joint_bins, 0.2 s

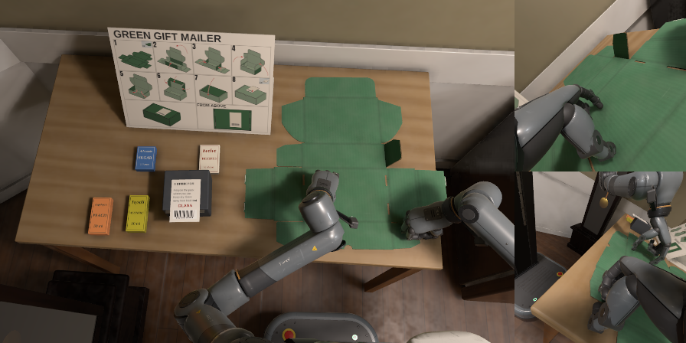R joints 11 58 -31 116 90 -73 -52, 394 -188 -2, -17 0 -99, -1 100 0, 2, tips 18 20 107, 23 32 83, 6 44 75, -13 40 67. L joints 17 31 -50 114 6 -72 49, 501 48 18, 0 -1 -100, -97 24 0, 44, tips 17 -5 123, 27 -89 123, 6 -44 75, -13 -40 67. Torso joints 659. Base. Camera 124 204 1213, 35 2 -94, 3 -100 -2

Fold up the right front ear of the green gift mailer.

129 127 127 128 127 128 129 5 128 128 128 128 128 128 128 128 128 128 128 128 128 128 128 128 128 128 128 79 128 128 128 128 128 128 128 128 128 128 128 128 128 128 128 128
